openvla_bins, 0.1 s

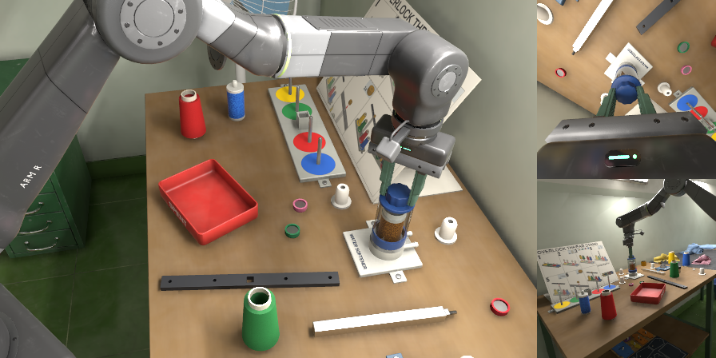R 209 21 796, 1 73 68, -84 -36 40, 36. Base. Camera 703, -1 -73 -68

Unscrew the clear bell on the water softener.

128 128 128 128 97 99 60 128 128 128
